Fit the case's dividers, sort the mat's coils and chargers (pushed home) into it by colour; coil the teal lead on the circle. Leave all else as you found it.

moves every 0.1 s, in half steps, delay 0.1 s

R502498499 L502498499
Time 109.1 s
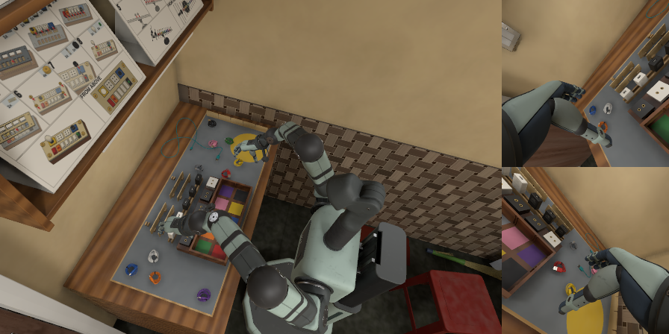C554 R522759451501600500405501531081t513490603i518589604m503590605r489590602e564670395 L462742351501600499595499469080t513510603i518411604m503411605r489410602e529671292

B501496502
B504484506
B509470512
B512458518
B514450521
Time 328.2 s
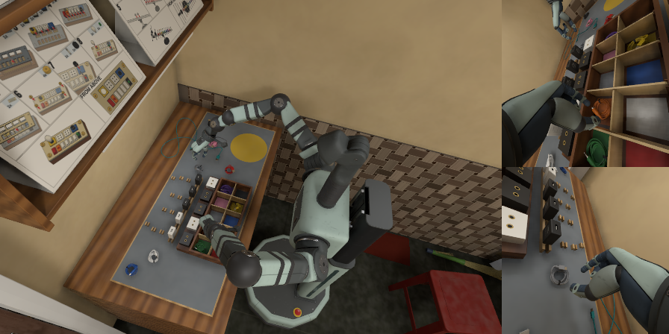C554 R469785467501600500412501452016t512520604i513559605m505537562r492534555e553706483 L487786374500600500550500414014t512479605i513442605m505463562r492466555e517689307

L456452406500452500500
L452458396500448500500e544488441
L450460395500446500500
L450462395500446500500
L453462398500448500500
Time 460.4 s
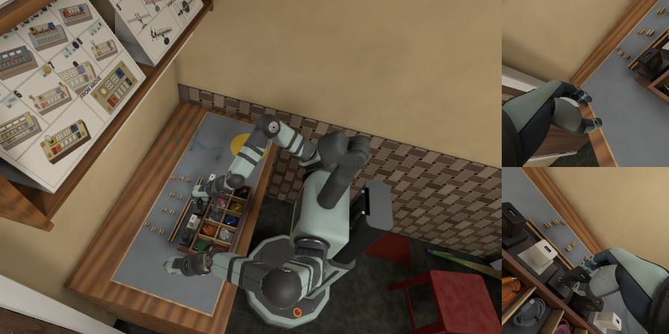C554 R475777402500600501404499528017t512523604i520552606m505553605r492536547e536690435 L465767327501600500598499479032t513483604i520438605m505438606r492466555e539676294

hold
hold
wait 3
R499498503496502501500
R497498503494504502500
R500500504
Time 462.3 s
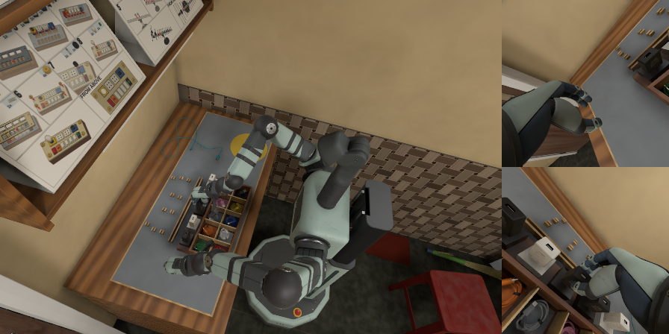C554 R475780402499600499405499530016t513523604i520551606m505552605r492536547e535692435 L465766327500600500598500479032t513483604i520438605m505438606r492466555e539676294

R503530503
R505530502499500498500
R504526500t503533485m499485493e489520504
R504522499
R504510499
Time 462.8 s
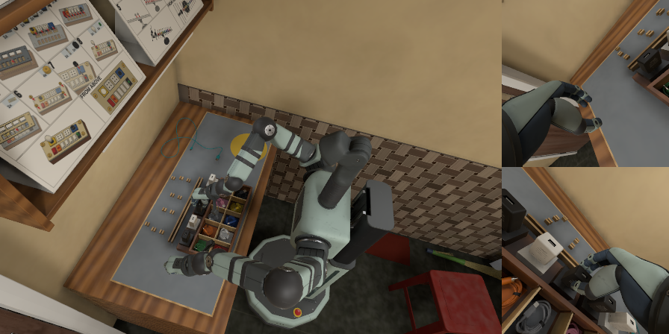C554 R475783403498600498405498531015t513524604i522551606m505552604r492536547e533695436 L465766327500600500598500479032t513483604i520438605m505438606r492466555e538676294

R504500499
R504494499
R506492498
R506492498
R504492499
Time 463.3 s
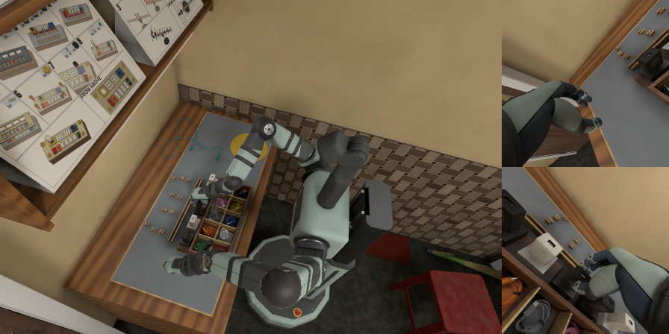C554 R475783403500600499405500531016t513523604i522551606m505552605r492536547e534694436 L464767327501600500598499479032t513483604i520438605m505438606r492466555e539676294

hold
hold
R504498500500500500500
hold
hold
hold
R503498501
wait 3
Rt502524491i496487495m500489495
Rt500507498i499496499m500497499
Rt500499500i500501500m499500500
Rm499501500
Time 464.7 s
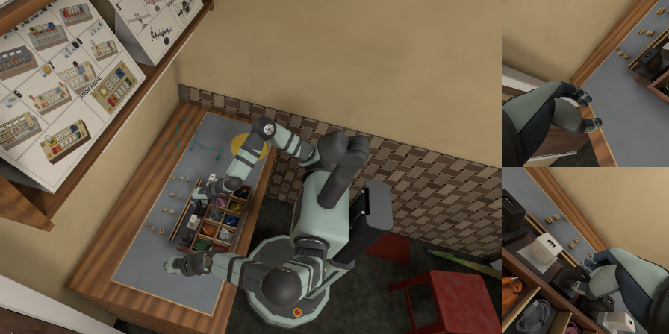C554 R475783403500600499405500531018t513522604i522552606m506553605r492536547e533694436 L465767327501600500598499479032t513483604i520438605m505438606r492466555e539676294

Ri500501500
Rt500500499m500501500
Rt500497499i500503499m500503499
Rt500494500i500508499m500507499r500499503
Ri498510499m500508500r500499504
Rt499497501i498506500m500505501r500499504
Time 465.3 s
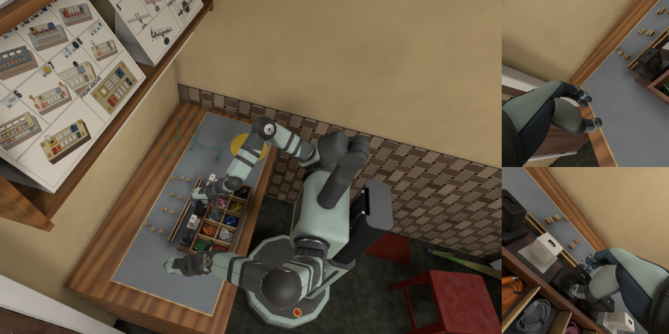C554 R475783403500600499405500530028t513518604i522558605m505559605r492535548e534694436 L465766327501600500598499479032t513483604i520438605m505438606r492466555e539676294

Rt499500500r500499505
Ri499499500r500499504
R503492501t500501500m500499500r500499504
R503468501499500503500
R505446507
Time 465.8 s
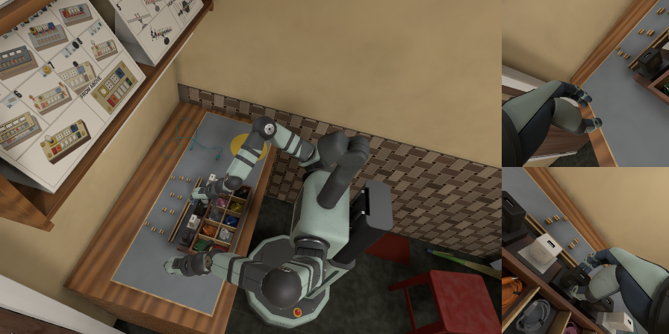C554 R475781403499600499405500531033t512517604i520562605m505562606r492534555e534693436 L465767327501600500598499479032t513483604i520438605m505438606r492466555e539676294

R515446535500498500500
R524458570502496499500
R530472602502496499500
R534482620500496500500
R538488624500496500500e562502613
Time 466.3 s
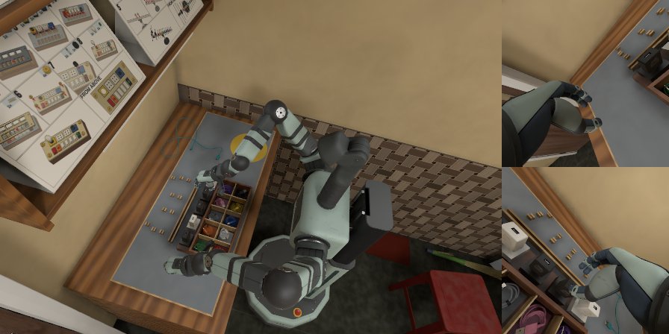C554 R480770419499600499404499528032t513517604i520562605m505562606r492533555e543685449 L465766327501600500598499479032t513483604i520438605m505438606r492466555e539676294

R538488624502494499500e570512611
R538486624e579518601
R538486623502496499500e584524592
R538488618502496499500e584532581
R535490609502496499500
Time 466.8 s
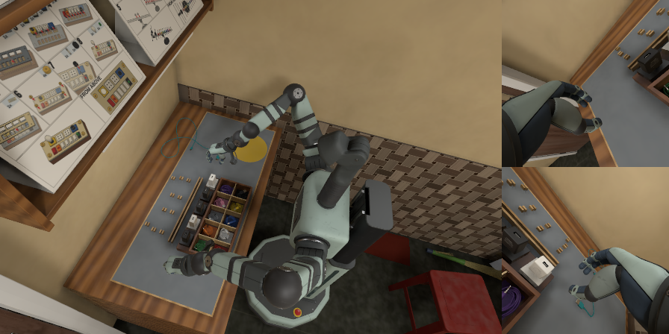C554 R490767453499600499403500523032t513517604i520562605m505562606r492533555e564689478 L465766328501600500598499479032t513483604i520438605m505438606r492466555e539676294

R528492586
R519492557502498499500
R510496526
hold
R500498500
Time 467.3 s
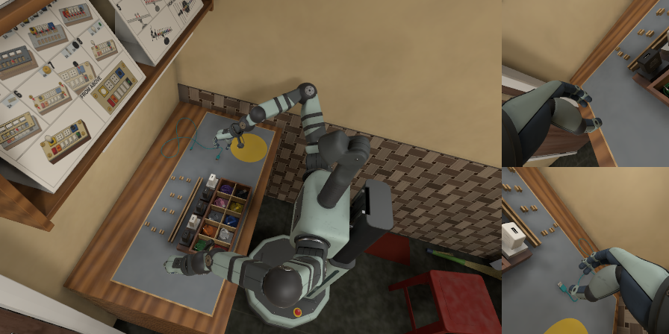C554 R495766470500600500402500521032t513517604i520562605m505562606r492533555e579695490 L465766328500600500598499479032t513483604i520438605m505438606r492466555e539676294

hold
B501499501
B505490504
B511476510
B517464515
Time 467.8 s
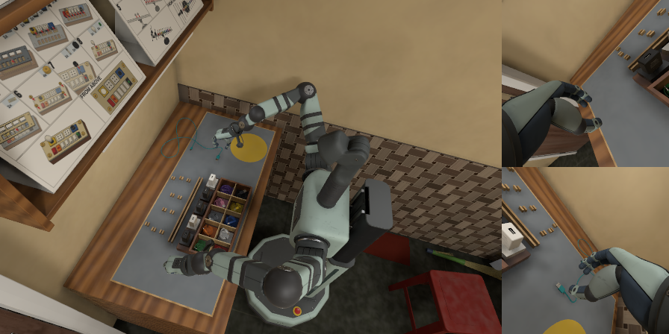C554 R493765471500600501402500520032t513517604i520562605m505562606r492533555e578695492 L465767328500600501598500480032t513483604i520438605m505438606r492466555e539676295

B519459517
B518461516
B513472512
B506487506
hold
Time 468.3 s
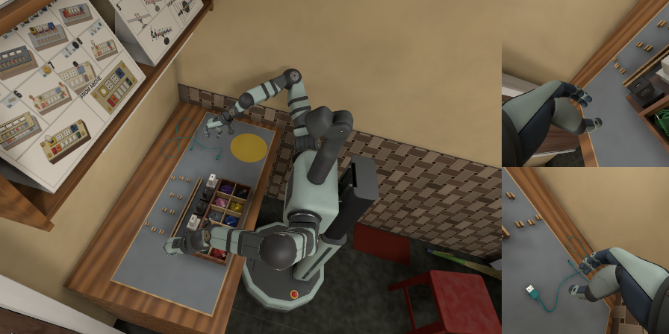C554 R483767487500600499401500515032t513517604i520562605m505562606r492533555e566695511 L462766344501600499599499485032t513483604i520438605m505438606r492466555e538676312

hold
hold
hold
hold
hold
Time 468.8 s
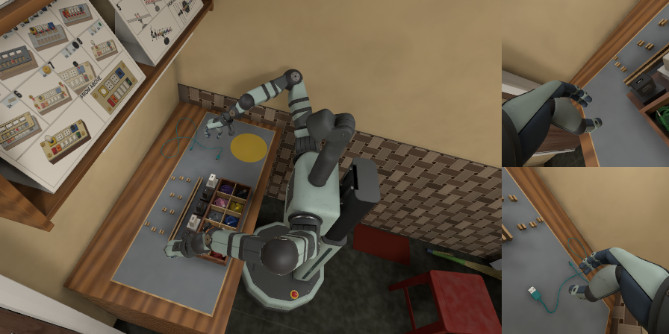C554 R483766485500600500401500515032t513517604i520562605m505562606r492533555e566695511 L462766342501600500599499485032t513483604i520438605m505438606r492466555e538676313

hold
hold
hold
hold
R502494499e498494499 L502492499e496494501
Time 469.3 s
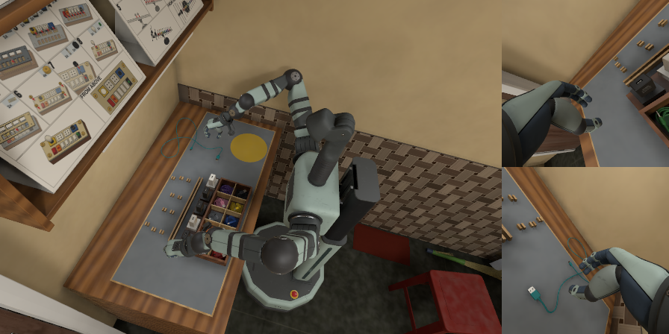C554 R483766485500600500401500515032t513517604i520562605m505562606r492533555e566695511 L462766342500600500599500485032t513483604i520438605m505438606r492466555e538676313

R502480499e498482499 L502480499e496482501
R502466499e498468499 L502468499e496470501
R502454499e498460499 L502456499e499460502
R502446499e499454496 L502446499e503456503
R502452499e499456498 L502450499e501458502
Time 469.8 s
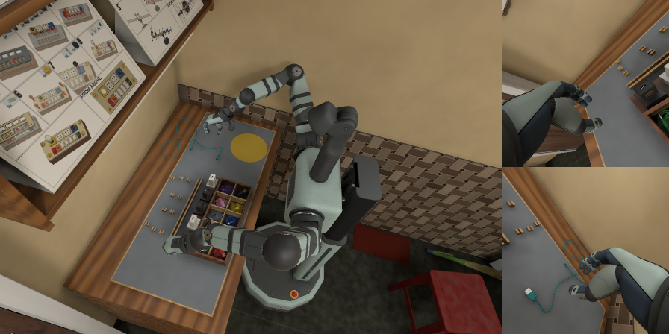C554 R483758485500600500401500515032t513517604i520562605m505562606r492533555e566689511 L462758342501600500599499485032t513483604i520438605m505438606r492466555e538669313

R504460499e498460499 L502458499e496460501
R502460499e496460499 L502460499e496460501
R502456499e498458499 L502458499e498460501
R502458499e498458499 L502458499e498460501
R504460499e498460499 L502458499e496460501
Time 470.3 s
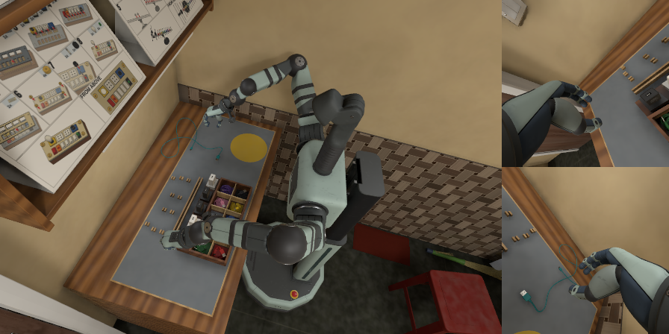C554 R483746486500600500401500515032t513517604i520562605m505562606r492533555e566677511 L462746342501600500599499485032t513483604i520438605m505438606r492466555e539658313

R504460499e496460499 L502458499e496460501
R502458499e496458499 L502458499e496460501
R502458499e496458499 L502460499e496460501
R502462499e496460499 L504464499e494462502
R502472499e494466502 L504472499e490466501
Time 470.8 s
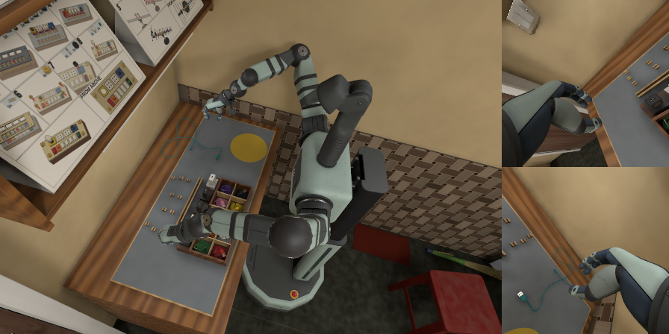C554 R483735486500600500401500515032t513517604i520562605m505562606r492533555e566666511 L462735342500600500599500485032t513483604i520438605m505438606r492466555e539646313

R502486499e494480502 L502486499e492482500
L502496499
R502498499
hold
hold
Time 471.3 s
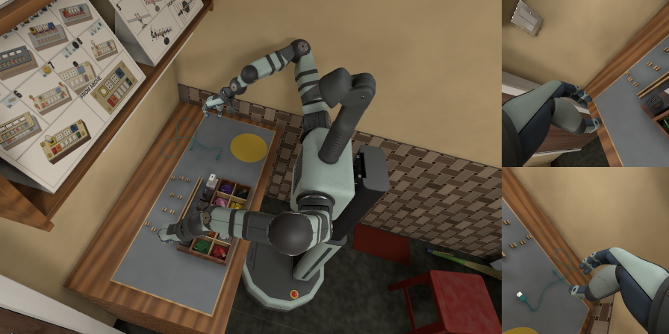C554 R483732486500600500401500515032t513517604i520562605m505562606r492533555e566661511 L462733342501600500599499485032t513483604i520438605m505438606r492466555e538642313

hold
E488500
E461499
E428499
E403499
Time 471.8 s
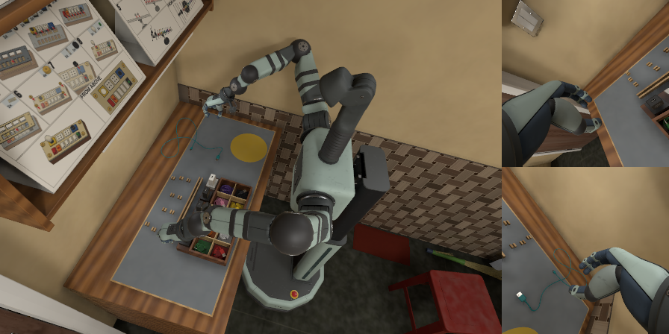C554 R483732486500600500401500515032t513517604i520562605m505562606r492533555e566661511 L462732342501600500599499485032t513483604i520438605m505438606r492466555e538642313

E395499
E409498
E440499
hold
hold
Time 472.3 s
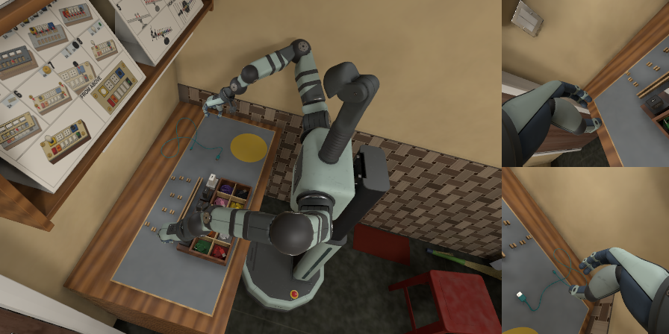C554 R483732486500600500401500515032t513517604i520562605m505562606r492533555e566661511 L462732342501600500599499485032t513483604i520438605m505438606r492466555e538642313

hold
hold
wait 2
R508522496500502500500t500501500i500499500m500499500
R512548495t500504499i500498500m500497499
R516574493500504500500t500501500i500499500m500499500
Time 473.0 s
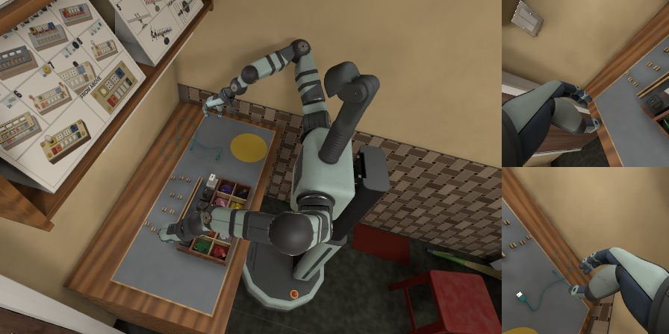C554 R484734485500600500401500515032t513517604i520562605m505561606r492533555e565662511 L462732342500600500599500485032t513483604i520438605m505438606r492466555e538642313

R518592491499506502500
R522600490499506502500
R522602490500506500500
R522602490500506500500e461548504
R522598490499506502500e463554503
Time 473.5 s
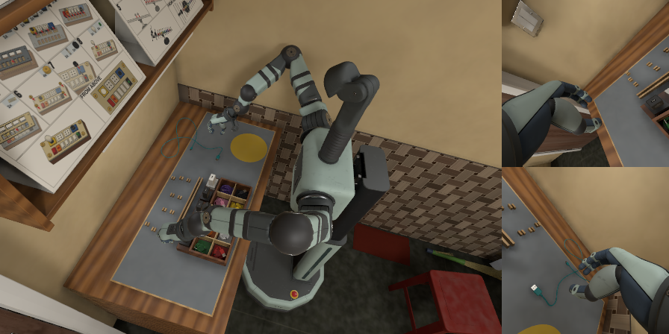C554 R488759483500600500402500520030t513518604i520561605m505560606r492533555e558670513 L462732342500600500599499485032t513483604i520438605m505438606r492466555e538642313

R520588491499506502500e467550502
R516574493e469546497
R509558495502502501500e474538497
R505544497
R504530498
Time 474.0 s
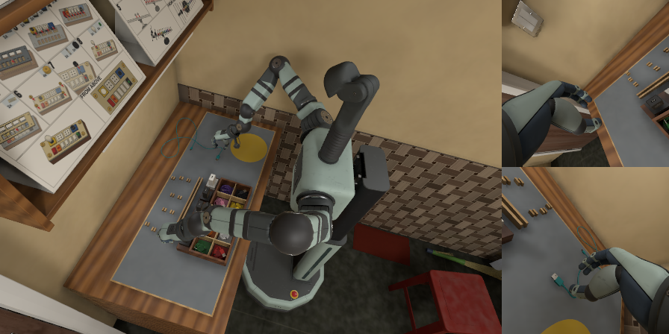C554 R493782481500600500403500524030t512518604i520561605m505560606r492533555e549683513 L462732342500600500599499485032t513483604i520438605m505438606r492466555e538642313

R503520500
R501512498
R501506498
hold
hold
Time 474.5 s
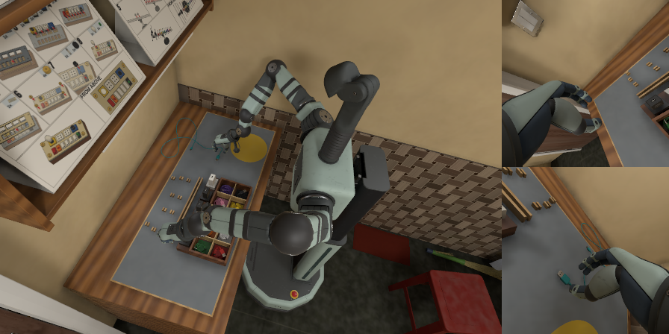C554 R493787481499600500403499524030t512518604i520561605m505560606r492533555e547687512 L462732342501600500599499485032t513483604i520438605m505438606r492466555e538642313

R503498500
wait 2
R496514502500506500500
R490530502500510500500
R489536501500510500500
R492536501
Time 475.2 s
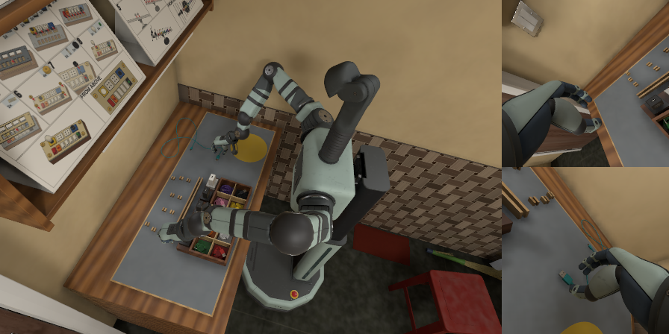C554 R491792481500600500404499529030t513518604i520561605m505560606r492533555e544689511 L462732342500600500599500485032t513483604i520438605m505438606r492466555e538642313

R497534500499504502500
R503530500
R503516500500500500500
hold
hold
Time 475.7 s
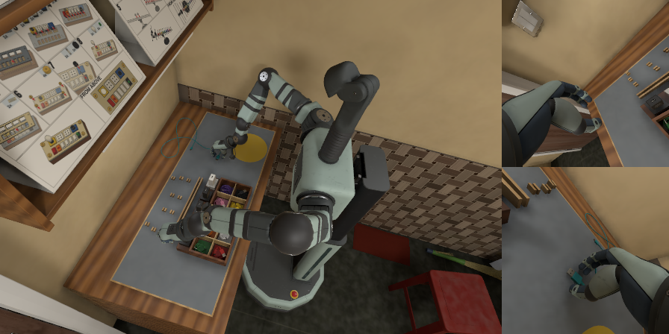C554 R490799482500600500405500531030t513518604i520561605m505560606r492533555e540694508 L462732342500600500599500485032t513483604i520438605m505438606r492466555e538642313

hold
R502500501
R502504501
R503506500
R501506498
R501506498
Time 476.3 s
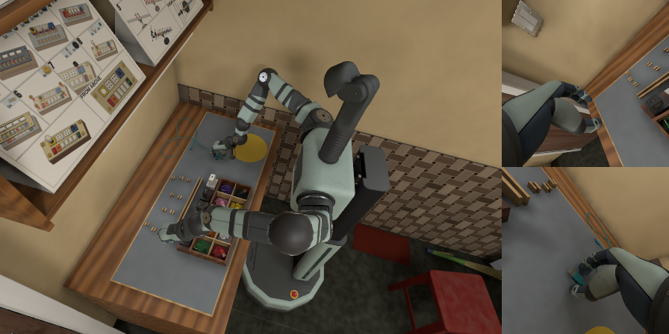C554 R490800482499600500405500531030t513518604i520561605m505560606r492533555e540695508 L462732342501600500599499485032t513483604i520438605m505438606r492466555e538642313

R503504500
R503504500
R503498500
hold
hold
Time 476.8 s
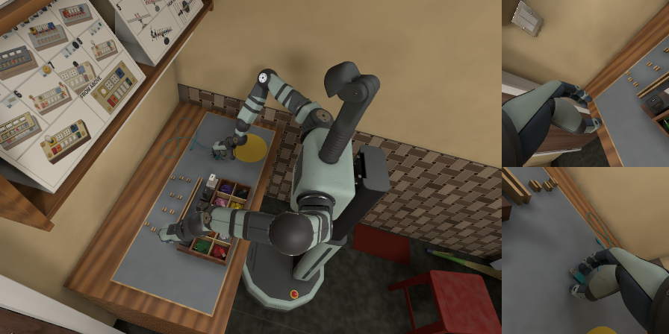C554 R490801482500600500405500531030t513518604i520561605m505560606r492533555e539695508 L462732342500600500599500485032t513483604i520438605m505438606r492466555e538642313

hold
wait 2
Rt500501500i500499500m500498500
Rt500504500i500496500m500495500
Rt500505500i500495500m500494500
Rt500505500i500495500m500494500
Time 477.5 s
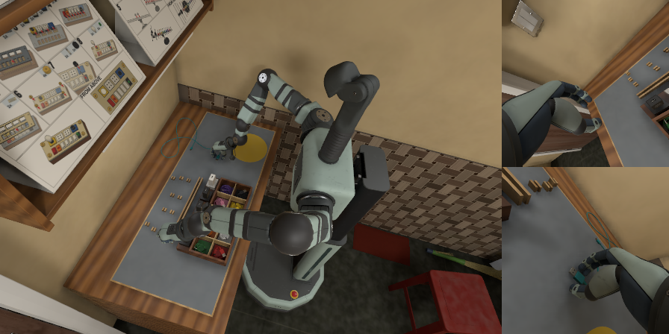C554 R490801482499600500405500531025t513520605i520558605m505557606r492533555e539695508 L462732342501600500599499485032t513483604i520438605m505438606r492466555e538642313

Rt500504500i500495500m500494500
Rt500504500i500495500m500494500
Rt500504500i500495500m500494500
Rt500499500i500495500m500499499
Rt500499500i500495500
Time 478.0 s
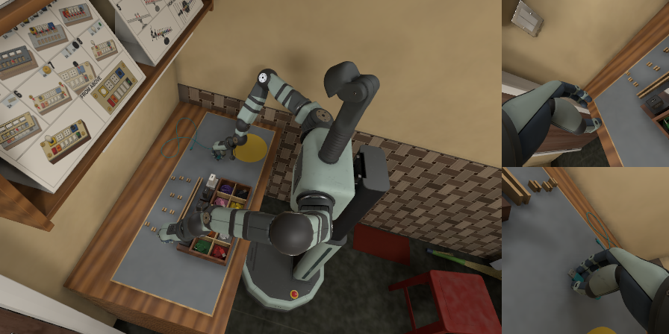C554 R490801482499600500405499531014t513524605i520551605m505551606r492533555e539695508 L462732342501600500599499485032t513483604i520438605m505438606r492466555e538642313

Ri500494500
Rt500506499i500499499m500497499
Rt501511498i499498499m500495499r500501499
Rt501515496i499497498m500494498r500500497
Ri499495498m500494498
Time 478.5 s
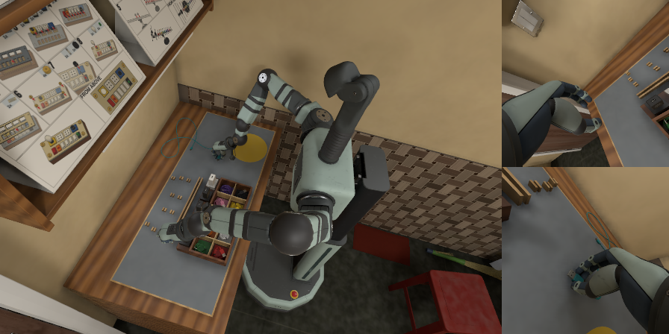C554 R490801482500600500405500531012t513524605i520549606m505550605r492534555e539695508 L462732342501600500599499485032t513483604i520438605m505438606r492466555e538642313

Ri499493497m500493497r500500498
Rr500500498
Ri498494498r500500498
Rr500500498
hold
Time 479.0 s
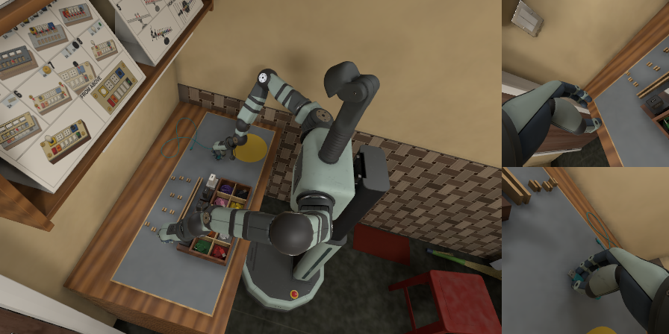C554 R490801482500600500405500531011t513525605i520549605m506549605r492534551e539695508 L462732342501600500599499485032t513483604i520438605m505438606r492466555e538642313

Ri499494498r500500498
R501496498498502499500
R503490497498502496500
R502482491498504493500m499493497r500501498
R503474487495506491500
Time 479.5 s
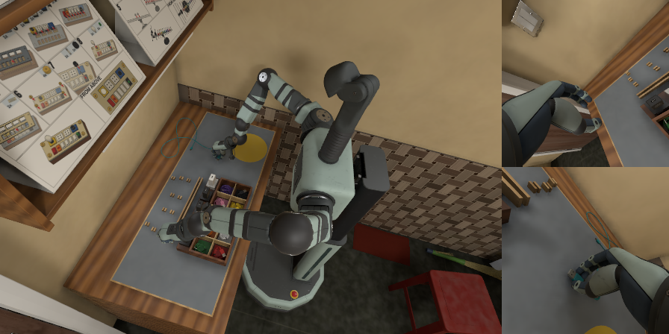C554 R490800481502600499405502532011t513525605i520549605m506549605r492534549e539694508 L462732342501600500599499485032t513483604i520438605m505438606r492466555e538642313

R501460483492510485500
R505448478488512480500
R505440473488514477500r500501499
R506436471488516474500
R507432472486518473500
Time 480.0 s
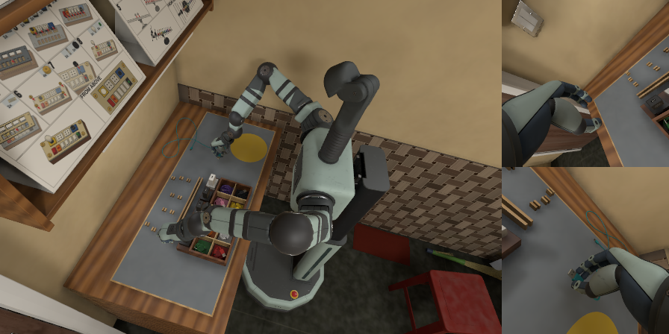C554 R492787475518598489412521542011t513525605i520549605m505549605r492535547e538685505 L462732342501600500599499485032t513483604i520438605m505438606r492466555e538642313

R509430471485518472500
R510428469486516470500
R511428468489512470500
R514428465492510470500
R518430463493506468500e487470469
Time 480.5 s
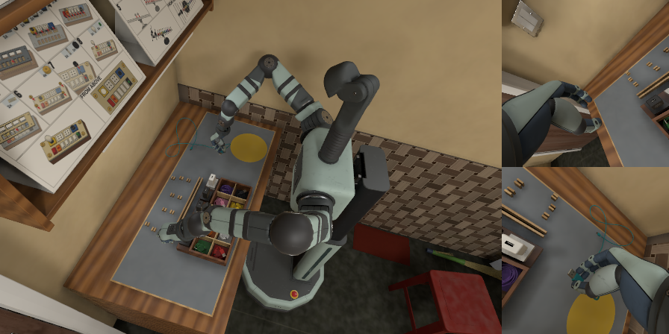C554 R495767466541587473428549550011t513525605i520549605m505549605r492536547e537673499 L462732342501600500599499485032t513483604i520438605m505438606r492466555e538642313

R524436462498498467500
R529440465507490467500
R535448467517480467500e471454416
R538458470524472471500e473446394
R542466481530470473500e481446382
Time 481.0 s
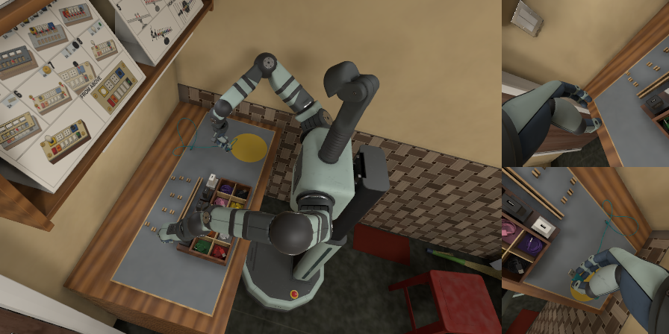C554 R503750457566573483441565549011t513525605i520549605m505549605r492536547e532662485 L462732342501600500599499485032t513483604i520438605m505438606r492466555e538642313

R545470490535472474500e489456379
R547474506536478475500e496470390
R546476520535484477500e501480402
R543476533531494479500e504486423
R541474542527504481500e506492440
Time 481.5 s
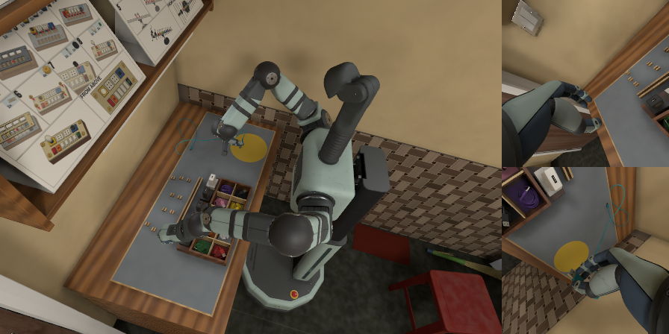C554 R515742459581555519446561558011t513525605i520549605m505549605r492536547e531651455 L462732341501600500599499485032t513483604i520438605m505438606r492466555e538642313

R536470551523514482500e505496463
R535466558518522484500e500500484
R534466559512526486500e503496490
R533464561510528488500e503496490
R533460564509528489500 L511502522501508506500
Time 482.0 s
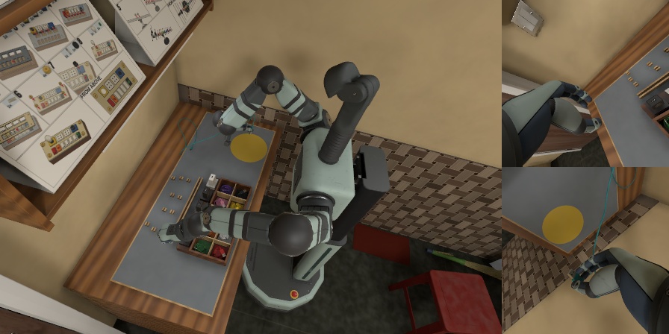C554 R524733473592538511467557576011t513525605i520549605m505549605r492536547e533649447 L462732342501600500599499485032t513483604i520438605m505438606r492466555e538641313

R533458564506530490500e497502503 L520506545500520513500
R534456565503530490500e498504496 L528508570498530522500
R534452565502528491500e497506497 L534510588498538527500
R536448564501526493500 L538512594498544530500
R538444560499526494500 L539512597498546530500
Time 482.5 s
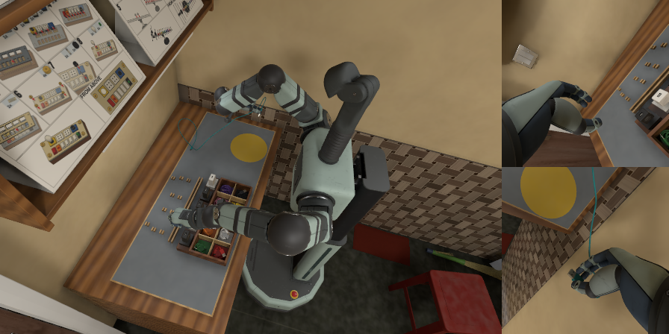C554 R533720489594530486495555583011t513525605i520549605m505549605r492536547e533648447 L467735358483599501591516461032t513483604i520438605m505438606r492466555e537642313

R541440557497522495500 L537514596498546530500
R543436554495518496500 L538514594500548531500
R546430548494512498500 L537514593499548533500
R548426543496506499500 L537514593499548533500
R549424535494500501500i499495498m500492496 L538516592499550533500
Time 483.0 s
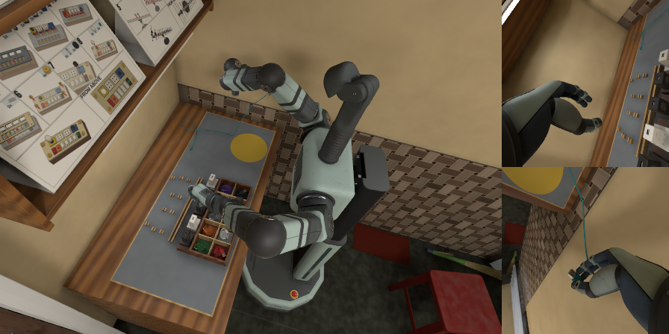C554 R544702503591527469510559580011t513525605i520549605m505549605r492536547e533648449 L476739385458590512556537426032t513483604i520438605m505438606r492466555e526650314

R548422530492494501500 L535514592499550533500
R549422525490490502500 L534514591499548533500
R550422521490488502500 L535516592500548531500
R550422515490484502500e522482487 L534516593500546531500
R548422514487482503500e523482488 L534514593498544530500
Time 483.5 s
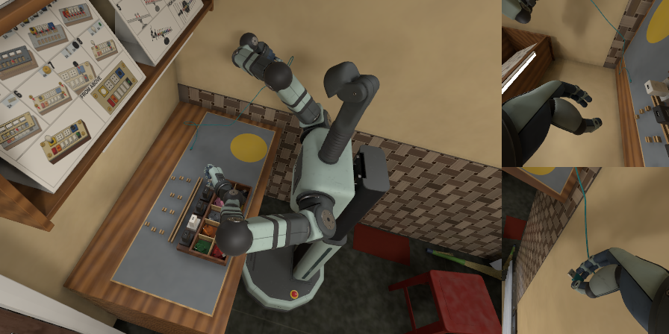C554 R556681511593527473503565576011t513525605i520549605m506549605r492536547e538644445 L484743411443575534506545411032t513483604i520438605m505438606r492466555e509668320

R548424511487480503500e518486484 L531512578498538524500
R548426508489478501500 L524508559500528518500
R547424506489478501500 L514504533501516511500
R546424502489478501500
R541432501489480501500
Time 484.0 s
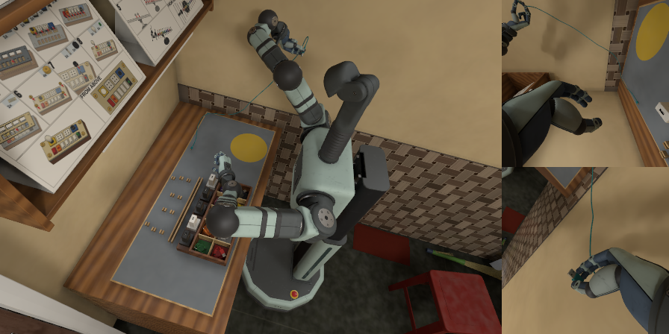C554 R569660515596527489486573567011t513525605i520549605m506549605r492536547e545639441 L490745428441565548475542413032t513483604i520438605m505438606r492466555e502676334

R536442501490484499500e506496505
R526460501493488499500e506494508 L501500498
R517476501496492499500
R509488502
hold
